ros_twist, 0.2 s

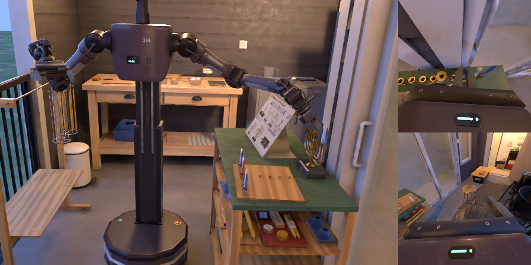R 493 -265 456, 77 54 -34, 58 -81 3, 110. L 322 866 240, 7 71 -70, 100 -10 0, 8. Base. Camera 1841 309 725, -95 0 -33, -2 100 4

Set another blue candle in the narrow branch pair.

right_twist: {linear: {x: 0.000, y: 0.000, z: 0.000}, angular: {x: 0.00, y: 0.00, z: 0.00}}
right_gripper: {position: 0.110}
left_twist: {linear: {x: -0.003, y: 0.002, z: -0.006}, angular: {x: 0.00, y: 0.00, z: 0.00}}
left_gripper: {position: 0.008}
cmd_vel: {linear: {x: 0.000, y: 0.000}, angular: {z: 0.00}}
